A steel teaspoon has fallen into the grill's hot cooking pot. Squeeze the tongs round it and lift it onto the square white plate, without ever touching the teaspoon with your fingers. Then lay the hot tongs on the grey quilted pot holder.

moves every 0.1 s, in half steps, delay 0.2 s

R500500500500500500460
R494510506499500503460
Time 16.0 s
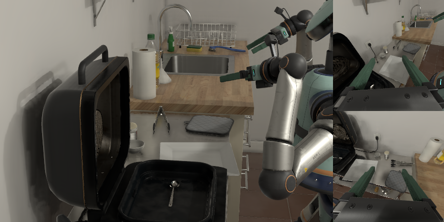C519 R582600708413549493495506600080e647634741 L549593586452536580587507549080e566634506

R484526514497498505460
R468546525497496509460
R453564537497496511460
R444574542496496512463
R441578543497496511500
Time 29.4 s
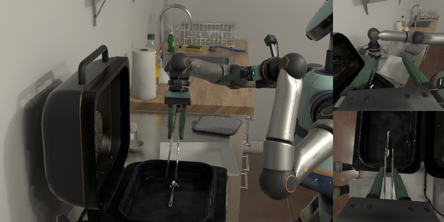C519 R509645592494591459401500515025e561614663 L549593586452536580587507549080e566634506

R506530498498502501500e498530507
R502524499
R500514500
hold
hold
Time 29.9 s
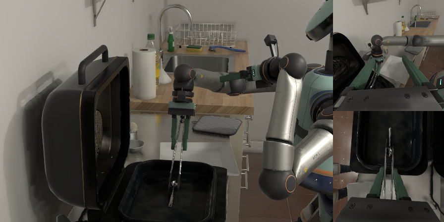C519 R511652591493591459401500517025e561621665 L549593586452536580587507549080e566634506

R500500500500500500490
R500500500500500500490
R500500500500500500490
R500498500500500500492
R500498500500500500492
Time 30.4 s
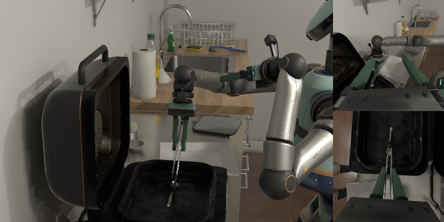C519 R511653591493591459401500517016e561622665 L549593586452536580587507549080e566634506

R500498500500500500492
R500496500
R500486500
R500470500
R501454502
R501442504
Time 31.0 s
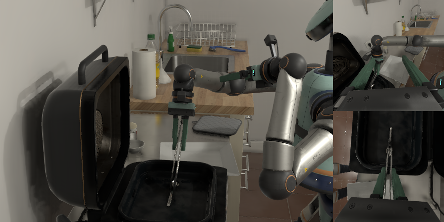C519 R511652591493591459401500517016e561621665 L549593586452536580587507549080e566634506

R503434508
R502434512
R502446512
R501462510
R499482504
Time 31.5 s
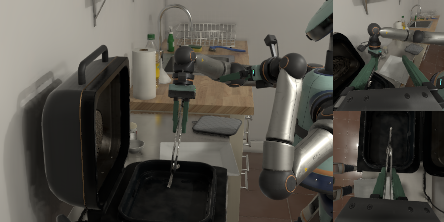C519 R511636593493591459401500517016e562611664 L549593586452536580587507549080e566634506

R501494502
hold
R500500500
R501500502
R509498516500504500500
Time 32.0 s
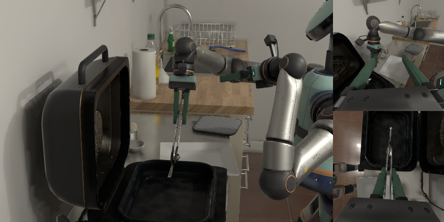C519 R511632594493591459401500517016e562608664 L549593586452536580587507549080e566634506

R520498535500510500500
R532500559498514501500
R544500576497518499500
R550500587499522498500
R552498588499522498500
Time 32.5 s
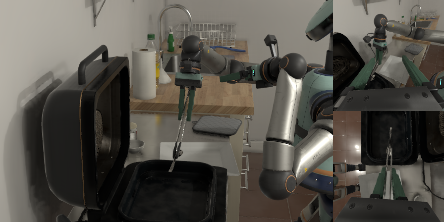C519 R515631601489591460403499523016e561612674 L549593586452536580587507549080e566634506

R552498588499522498500e527512594
R551498590499522498500e533506592
R552498592499522498500e540504590
R553500590499522498500e551494590
R552506588499522498500e559494590
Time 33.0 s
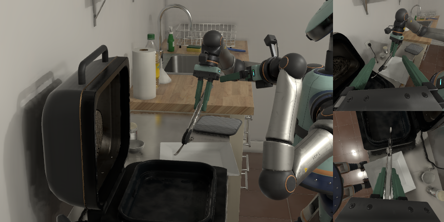C519 R531632628481591463411499545016e567618701 L549593586452536580587507549080e566635506

R549514585499522498500
R546530582499520498500
R542544575499518498500
R535562562502516499500
R528576547502512499500
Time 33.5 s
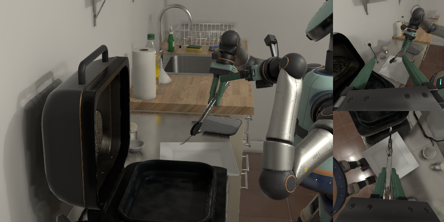C519 R544637651474591467421500562016e584620724 L549593586452536580587507549080e566635506

R520580535500508500500
R516574528500506500500
R510558518500504500500e536528513
R504540507500502500500
R500528500
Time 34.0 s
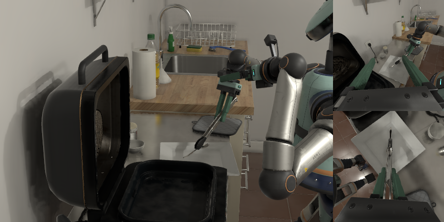C519 R550657662471591470428500569016e601629735 L549593586452536580587507549080e566634506

R500522500500500500511
R500512500
hold
R500500500
hold
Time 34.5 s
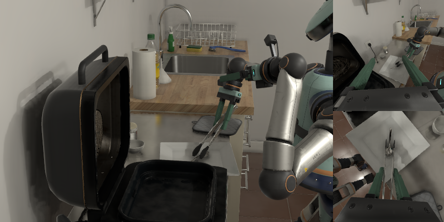C519 R550663662471591470428500569028e605632736 L549593586452536580587507549080e566634506

hold
hold
hold
R500480500497500503500
R499456504494502506500
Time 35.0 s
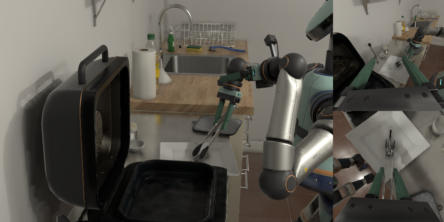C519 R550663662471591470428500569028e605632736 L549593586452536580587507549080e566634506

R500432513491502511500
R503424527488504515500
R508440554484508516500
R513466582486510515500
R516488598488512515500
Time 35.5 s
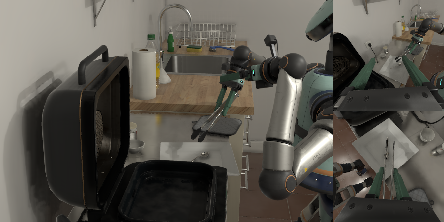C519 R550648666462585464430499571028e610628739 L549593586452536580587507549080e566634506

R518504599490512514500
R516508600490514514500
R517508602490514514500e620426467
R518508604492514513500e592456465
R518512604492514513500
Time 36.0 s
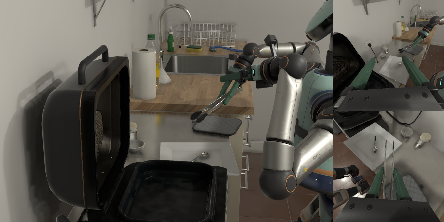C519 R554647692447575460439500579028e650610742 L549593586452536580587507549080e566635506

R518524597493512511500
R517538589494510508500
R515556577497508505500
R515568563499506503500
R514576548
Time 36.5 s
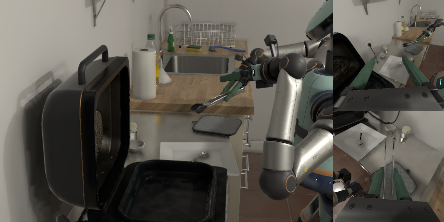C519 R559654718435565461449500586028e668604735 L549593586452536580587507549080e566634506

R513576534
R511572520
R509564509
R508550504
R504536501
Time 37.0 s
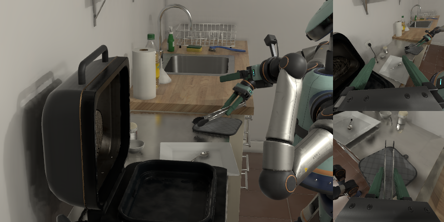C519 R562674729434565462450500587028e667608736 L549593586452536580587507549080e566634506

R502518499
R500506500
hold
hold
R500500500500500500528
hold
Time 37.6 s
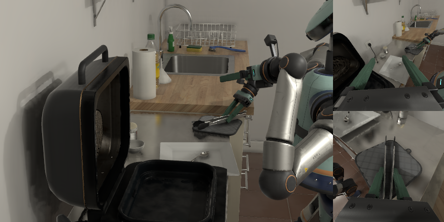C519 R562680729434565462450500587028e665610737 L549593586452536580587507549080e566634506

hold
hold
hold
hold
R502498499500500500514
